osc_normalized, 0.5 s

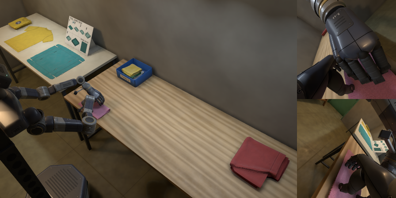R 530 -3 824, 22 3 -97, 0 100 3, 57, tips 15 11 124, 21 82 125, 4 83 125, -12 83 121, -28 85 109. L 622 -1 824, 17 -2 -98, -7 100 -3, 57, tips 15 -10 124, 21 -82 125, 4 -83 125, -13 -83 122, -28 -85 110. Base. Camera -145 -1403 2305, 50 52 -69, 68 -73 -6

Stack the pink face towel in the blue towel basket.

[0.001, 0.001, -0.029, 0.000, 0.000, 0.000, -0.16, 0.005, 0.014, -0.001, -0.001, -0.011, 0.000, 0.000, -0.013, 0.000, 0.001, -0.012, 0.001, -0.001, -0.012, 0.001, -0.001, -0.004, -0.033, 0.000, 0.000, 0.000, -0.16, -0.001, -0.017, 0.000, 0.005, 0.011, 0.000, 0.000, 0.008, 0.000, 0.000, 0.013, 0.000, 0.000, 0.000, 0.000, 0.000, 0.000, 0.000]
